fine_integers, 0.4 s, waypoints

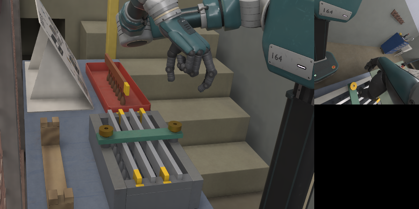R 407 -27 227, 0 0 -100, -44 90 0, 60, tips 14 10 124, 24 84 125, 7 84 125, -10 40 65, -21 38 59. Base. Camera 968 573 549, -57 -70 -43, -80 59 10
40668,-2686,22746,-7051,30571,10,5956,1447,969,12390,2384,8415,12520,661,8435,12479,-1008,4036,6521,-2123,3843,5898,0,0,0

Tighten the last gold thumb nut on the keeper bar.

40663,-2671,23034,-7055,30585,25,5944,1417,930,12390,2405,8424,12496,677,8418,12481,-1007,4033,6607,-2089,3849,5907,-2,6,-5
